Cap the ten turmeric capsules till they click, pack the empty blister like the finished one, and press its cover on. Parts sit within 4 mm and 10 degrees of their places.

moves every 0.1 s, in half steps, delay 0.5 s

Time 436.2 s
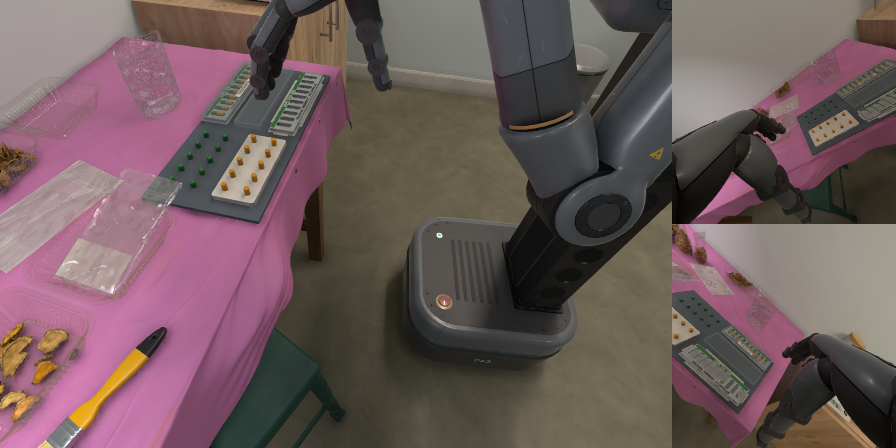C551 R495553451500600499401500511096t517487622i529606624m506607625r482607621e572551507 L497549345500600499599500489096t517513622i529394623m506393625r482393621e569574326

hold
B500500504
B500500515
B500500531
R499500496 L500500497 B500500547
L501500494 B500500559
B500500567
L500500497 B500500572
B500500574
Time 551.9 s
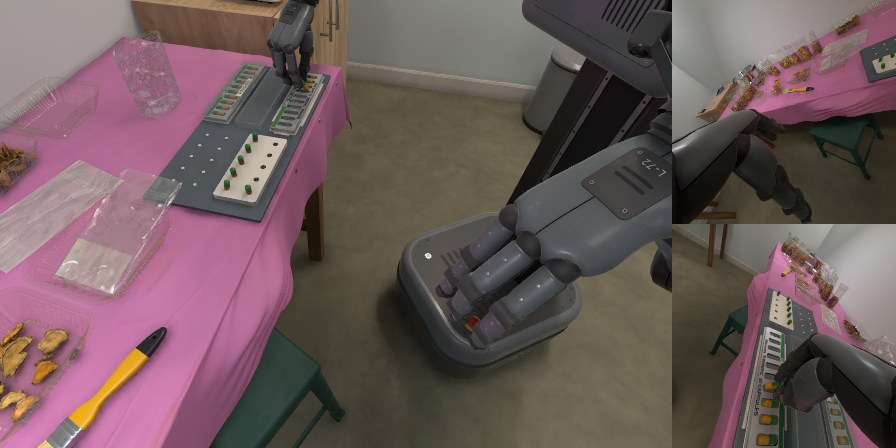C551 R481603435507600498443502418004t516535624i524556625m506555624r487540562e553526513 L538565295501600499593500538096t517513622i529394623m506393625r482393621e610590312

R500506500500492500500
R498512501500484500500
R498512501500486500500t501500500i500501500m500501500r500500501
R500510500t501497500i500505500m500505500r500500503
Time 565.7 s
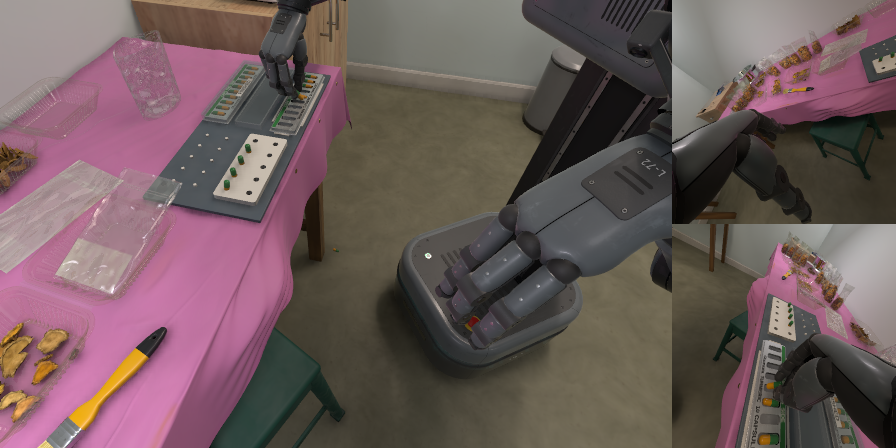C551 R479603425512599497443504418003t516536624i524557625m506554624r487540562e546531509 L538565295501600499593500538096t517513622i529394623m506393625r482393621e610590312

R500496500t500497500i500503500m500503500
R500492497t500497500i500504500m500505500r500500501
R497486492500498503500t500499500i500502499m500505500r500500502
R494480485501496509500r500500503
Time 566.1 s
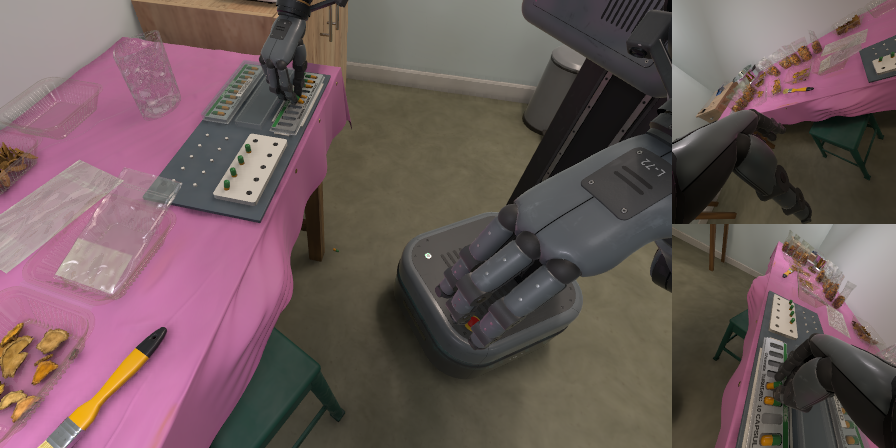C551 R478605425512599497443504418005t516535624i525558625m506554624r487540562e545533509 L538565295501600499593500538096t517513622i529394623m506393625r482393621e610590312

R490478468501492519500t501500500r500500503
R485480454501488526500
R481484445501486529500
R479488442500486532500r500500501
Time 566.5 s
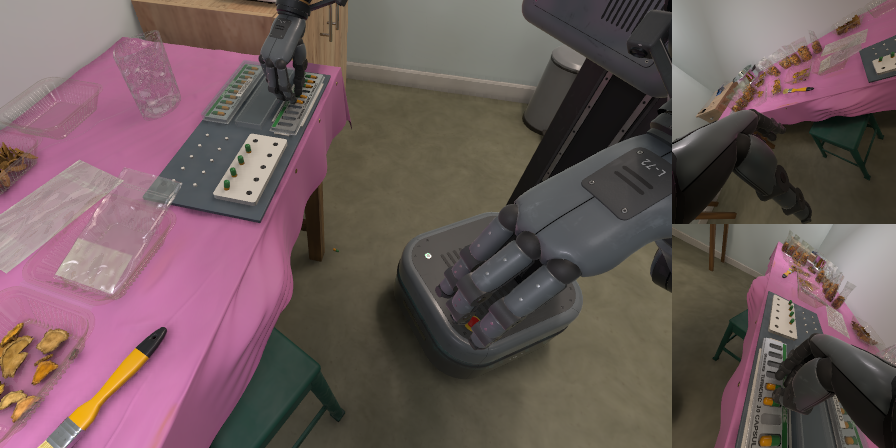C551 R478604425511599497444504418012t516532624i525562625m506559624r487540563e545532509 L538565295501600499593500538096t517513622i529394623m506393625r482393621e610590312

R479494442501486533500
R482498442501486533500
R482500442501484533500
R480502443501484533500
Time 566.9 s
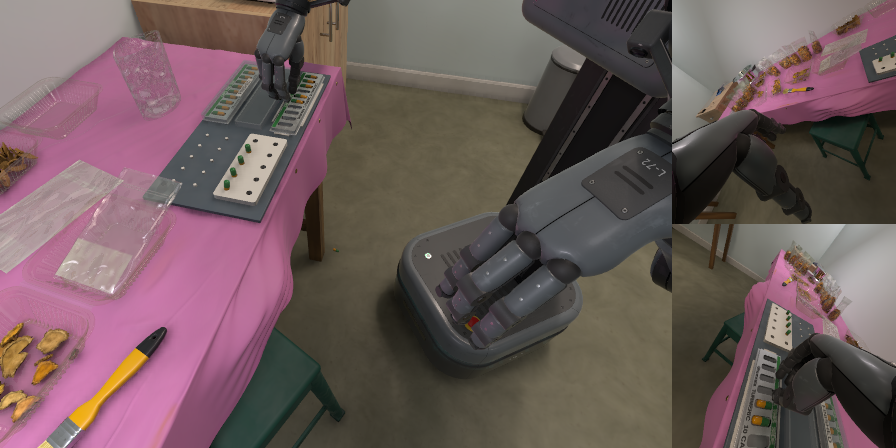C551 R475600417497600498449497414013t517532624i525562624m506561624r487540566e543537507 L538564295501600499593500538096t517513622i529394623m506393625r482393621e610590312

R480502443501484533500
R480502443501486533500
R481504448500486532500
R482506454499486527500
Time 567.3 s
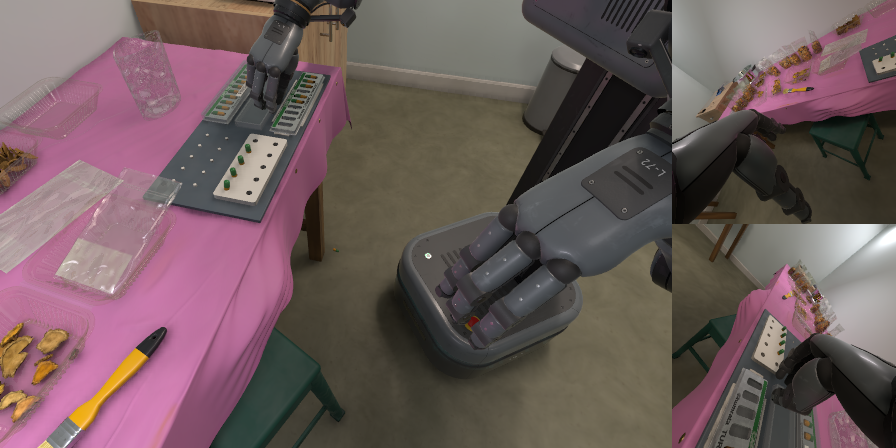C551 R470599404473596498461487409013t517532624i525562624m506561624r487540567e540549501 L538564295501600499593500538096t517513622i529394623m506393625r482393621e610590312

R485508464500490522500
R491508477500494514500
R496508488500496507500
R500506497500498503500
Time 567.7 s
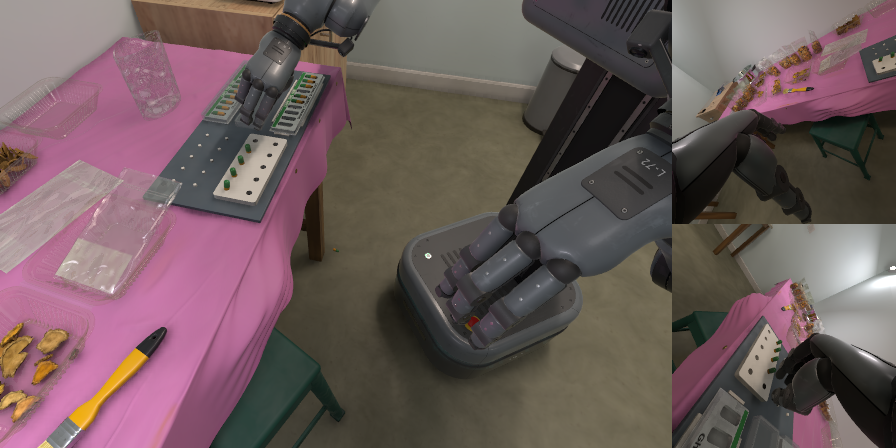C551 R464599392451587494476480405013t517532624i525562624m506561624r487540567e538560493 L538565295501600499593500538096t517513622i529394623m506393625r482393621e610590312

hold
hold
hold
R500518500
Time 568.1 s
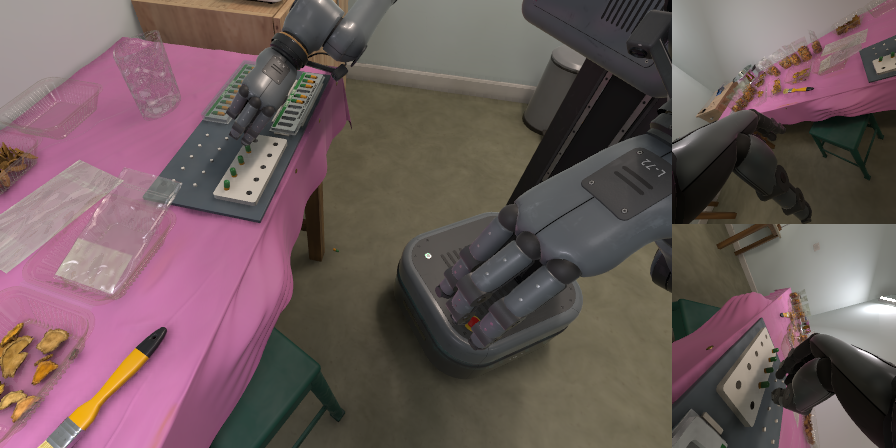C551 R461600385440579491486478403013t517532624i525562624m506562624r487540567e538565489 L538565294501600499593500538096t517513622i529394623m506393625r482393621e610590312

R500530500t500503500i500498500m500498500
R500526500t500505500i500496500m500496500
R500512500t500505500
Rt500505500i500496500m500496500
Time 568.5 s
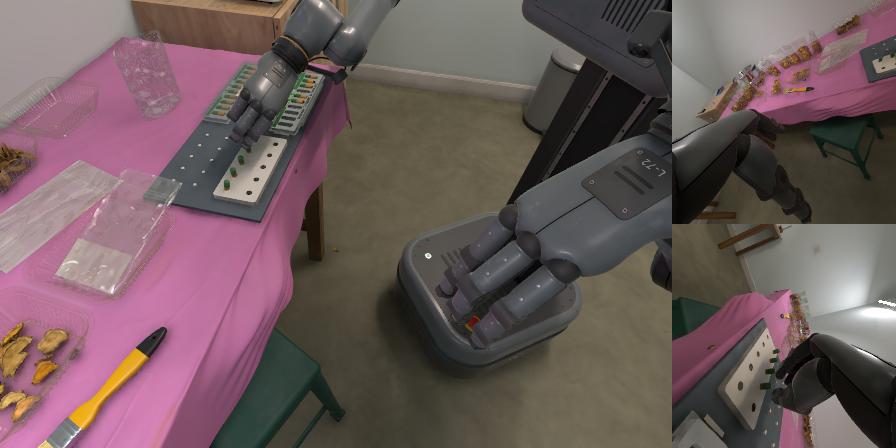C551 R461601385439579491486478403013t517532624i525562624m506562624r487540567e538565489 L538565295501600499593500538096t517513622i529394623m506393625r482393621e610590312

Rt500499500i500501500m500496500
Rt500499500i500501500m500496501
Rm500496501
Rt501503500i500498500m500500499
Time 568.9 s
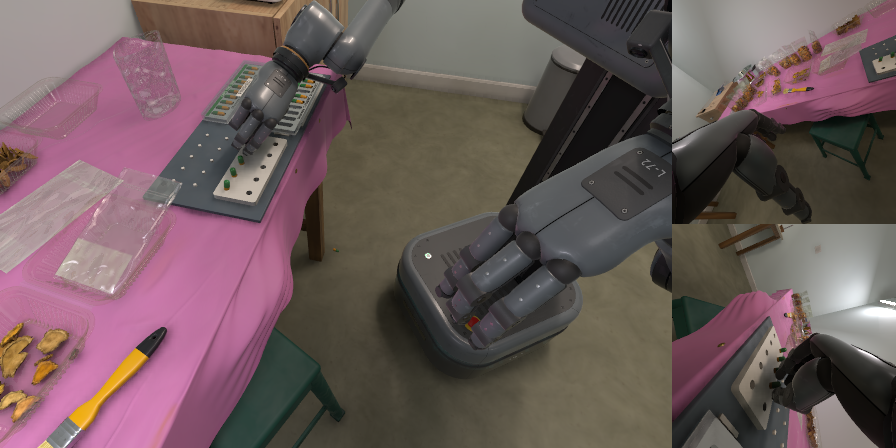C551 R461605385439579491486478403008t517535624i525560624m506559624r487540567e539568488 L538565295501600499593500538096t517513622i529394623m506393625r482393621e610590312

R500496500t501505499r500500498
R500488500i500497499m500500499r500500497
R501480502
R503474508499502496500i500497499r500500498
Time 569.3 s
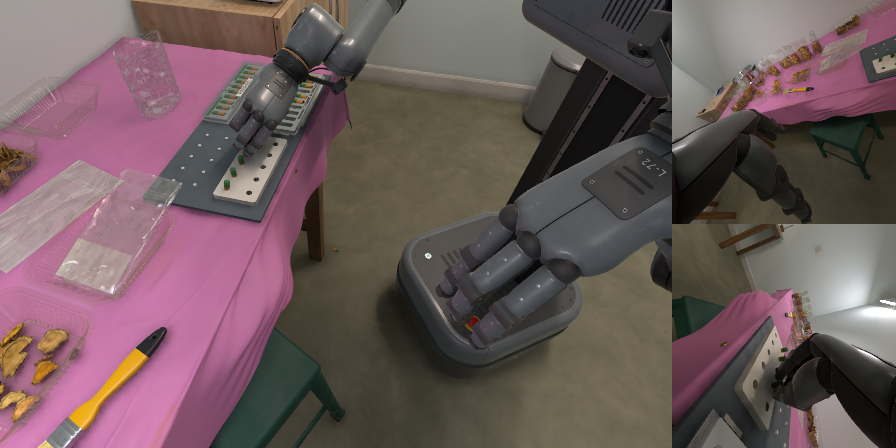C551 R461605385439579491486478403005t516535624i525560625m506554625r487540567e539568488 L538565295501600499593500538096t517513622i529394623m506393625r482393621e610590312

R505472514499504491500r500500498
R511478526499508484500
R516488537500512476500
R518494546499514471500
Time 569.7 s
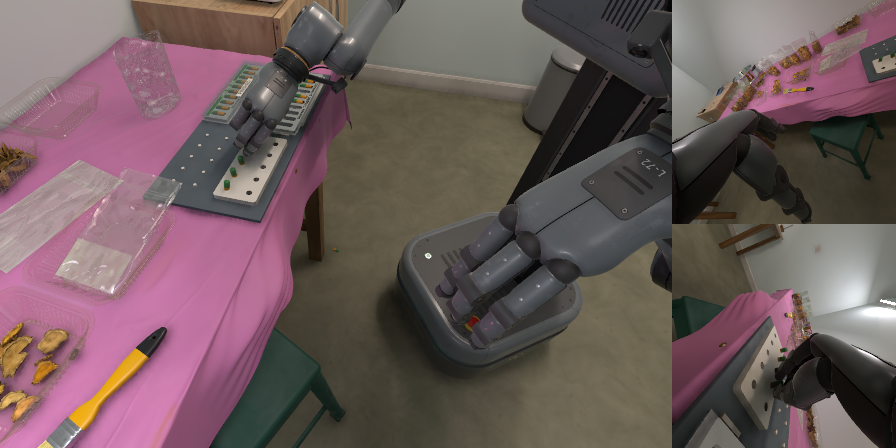C551 R461604385439579491486478403003t517537624i525559625m506554624r487540564e539567489 L538565295501600499593500538096t517513622i529394623m506393625r482393621e610590312

R520498549498514470500
R520500549500516468500
R518500551500516468500
R520500549498514470500
